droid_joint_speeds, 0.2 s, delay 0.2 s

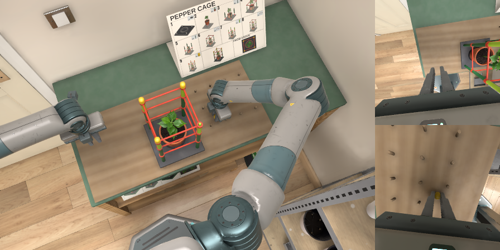R joints 61 66 -107 93 -108 48 -44, 461 -506 25, 0 0 -100, -98 18 0, 18. L joints 98 8 -112 99 95 -68 78, 546 -42 287, 0 0 -100, -17 -99 0, 18. Torso joints 910. Base. Camera 114 -140 1428, 26 -16 -95, -54 -84 0

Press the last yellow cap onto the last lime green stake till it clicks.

[0.17, 0.19, 0.07, 0.28, 0.02, 0.24, 0.02, 1.00, 0.00, 0.00, 0.00, 0.00, 0.00, 0.00, 0.00, 0.86, 0.000, 0.000, 0.000, 0.00]
